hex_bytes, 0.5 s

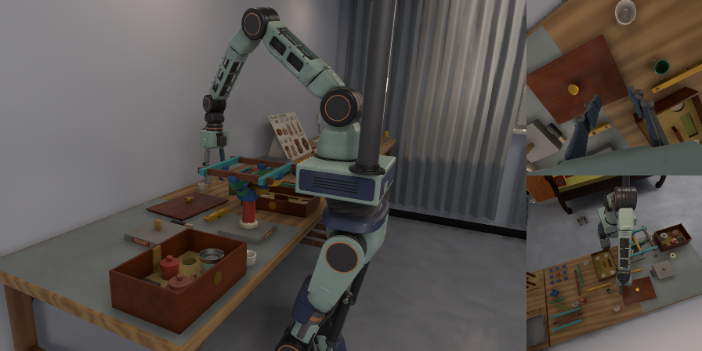R -178 370 1373, 0 100 0, 67 0 74, 60. Base. Camera 1273, 1 25 97, 100 -3 0

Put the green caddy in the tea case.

90DCD38B2800800800912800800800
